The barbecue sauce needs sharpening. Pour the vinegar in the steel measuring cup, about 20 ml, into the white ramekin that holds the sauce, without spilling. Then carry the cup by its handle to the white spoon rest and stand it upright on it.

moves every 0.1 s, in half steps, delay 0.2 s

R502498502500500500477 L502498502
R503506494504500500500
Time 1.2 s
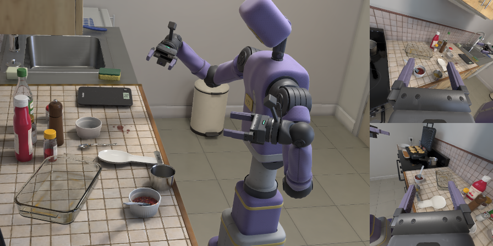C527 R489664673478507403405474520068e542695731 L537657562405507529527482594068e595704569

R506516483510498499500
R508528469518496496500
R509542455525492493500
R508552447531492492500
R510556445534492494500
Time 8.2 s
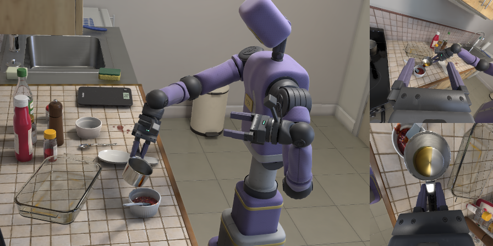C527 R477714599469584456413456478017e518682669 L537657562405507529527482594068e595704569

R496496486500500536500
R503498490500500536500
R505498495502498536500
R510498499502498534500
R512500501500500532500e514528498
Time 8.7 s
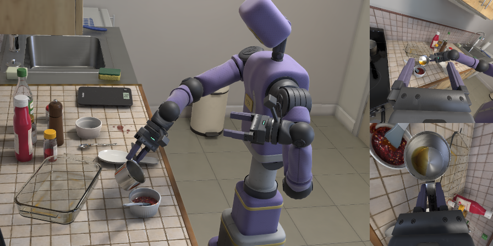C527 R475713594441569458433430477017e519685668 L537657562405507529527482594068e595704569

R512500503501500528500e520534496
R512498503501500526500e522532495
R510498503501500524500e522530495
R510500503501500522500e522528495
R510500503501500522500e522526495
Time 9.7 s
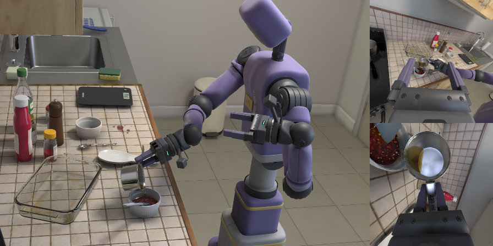C527 R480714593415535460475407474017e530701668 L537657562405507529527482594068e595704569

R512500503501500522500
R512500503501500524500
R512500503501500524500
R512498503501500522500
R512496503501500522500
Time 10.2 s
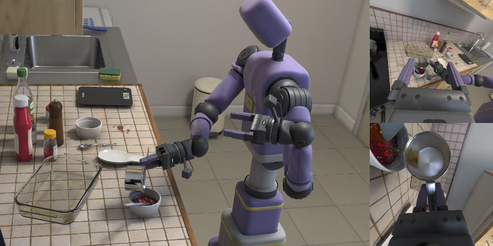C527 R483715593410516460496404472017e534705668 L537657562405507529527482594068e595704569

R512496503503500522500
R512496503503500522500
R510498503500500518500
R508498503499500512500
hold
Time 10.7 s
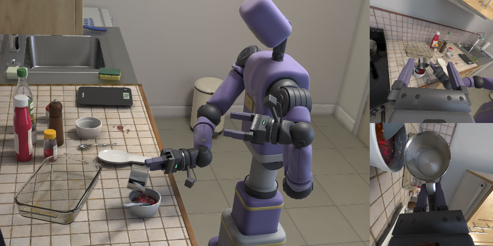C527 R486715593408498460515406470017e536706667 L537657562405507529527482594068e595704569

R502496504500500502500
hold
hold
hold
R502498504
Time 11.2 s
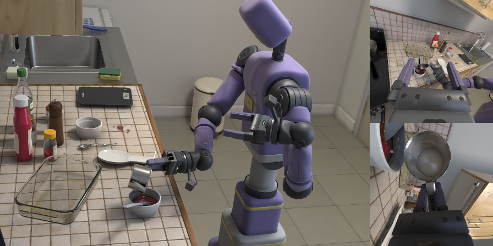C527 R486715593408494460519407470017e537706667 L537657562405507529527482594068e595704569

hold
R503498506
hold
hold
hold
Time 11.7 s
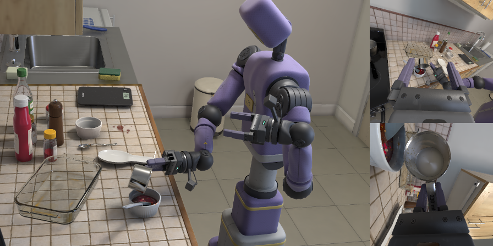C527 R486715593408494460519407470017e537706667 L537657562405507529528482594068e595704569

R496496504495500493500
R493496505490500483500
R487498508482498470500
R481500510475498459500e509512507
R476498521468502451500e523522507
